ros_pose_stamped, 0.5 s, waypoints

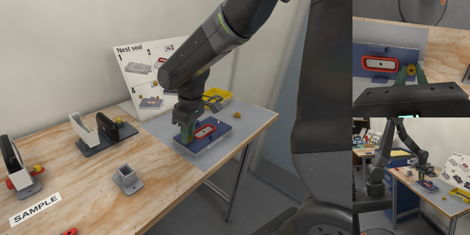R 461 34 47, 0 0 -100, -43 90 0, 25. Base. Camera 42 321 440, 73 -43 -53, -49 -87 2
pose: {position: {x: 0.4612, y: 0.0338, z: 0.0469}, orientation: {x: -0.219, y: 0.976, z: 0.000, w: 0.001}}
gripper: {position: 0.0250}
base: {forward: 0.0000, left: 0.0000, turn_left: 0.000}

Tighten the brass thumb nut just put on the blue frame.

pose: {position: {x: 0.4606, y: 0.0336, z: 0.0465}, orientation: {x: -0.217, y: 0.976, z: 0.000, w: 0.001}}
gripper: {position: 0.0400}
